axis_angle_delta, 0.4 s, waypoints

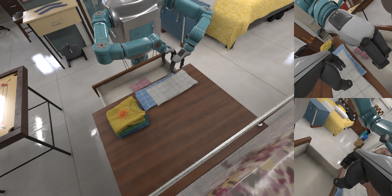R 439 38 802, -1 0 -100, 0 100 0, 44, tips 15 17 124, 21 76 125, 4 76 125. L 539 36 803, 0 0 -100, 0 100 0, 44, tips 15 -17 124, 21 -76 126, 4 -76 125. Base. Camera 1053 -409 1430, -55 21 -81, 51 85 -12

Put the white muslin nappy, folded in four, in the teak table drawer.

right position: 10.3 4.5 -2.1; rotation: 0.58 -0.75 -0.32 0.3; gripper: 4.4; thumb: 0.0 0.1 0.0; index: 0.0 0.0 0.0; middle: 0.0 0.1 0.0
left position: 10.2 4.5 -2.2; rotation: 0.49 -0.84 0.23 0.3; gripper: 4.4; thumb: 0.0 0.0 0.0; index: 0.0 -0.1 0.0; middle: 0.0 0.0 0.0
base: 0.0 0.0 0.0
